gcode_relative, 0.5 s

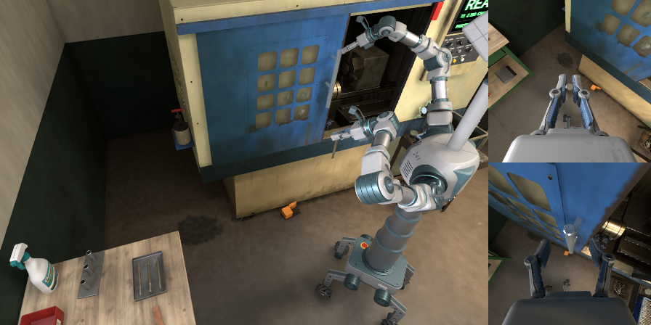R 562 -357 854, 71 -18 -68, -24 -97 0, 68. L 417 150 692, 79 0 -61, -1 -100 -1, 10. Base. Camera 232 1180 1481, 38 -61 -69, -85 -52 -1

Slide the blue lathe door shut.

T1 G91 G1 X37.1 Y-11.0 Z-38.0 A0.3 B-0.3 C-0.5 S45.0
T2 G91 G1 X0.3 Y-0.1 Z-0.1 A0.0 B0.0 C0.0 S0.5
